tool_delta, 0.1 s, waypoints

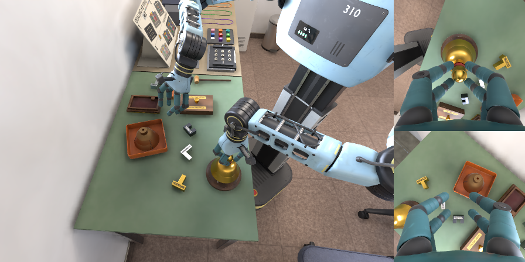R -89 529 461, -36 88 -30, -63 0 78, 35, tips 19 -26 131, 19 25 131, -19 25 131, -19 -25 131. L 116 596 304, 0 100 0, -90 0 -44, 18, tips 18 17 131, 19 -17 131, -19 -17 131, -19 17 131. Base. Camera 749, 1 83 56, 100 -1 0

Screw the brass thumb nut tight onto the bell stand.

R500499500500500500499t500500500i500500500m500500500r500500500 L500500500500500450499t500500500i500500500m500501500r500499500 B500500501
